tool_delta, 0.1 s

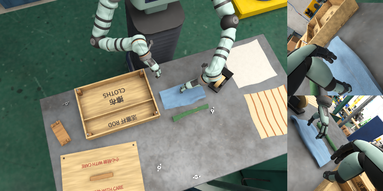R 75 1108 493, 11 98 -14, 63 -18 -76, 30, tips 13 18 104, 18 61 105, 3 60 105. L 268 1193 431, -4 100 -1, 94 4 34, 65, tips 13 -1 104, 18 -78 105, 3 -78 105. Base. Camera 2091, 1 95 31, 100 -1 0

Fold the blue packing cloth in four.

R500500500500500500501t500500500i500500500m500500500 L499499504499500504499t500500500i500501500m500500500 B500500500
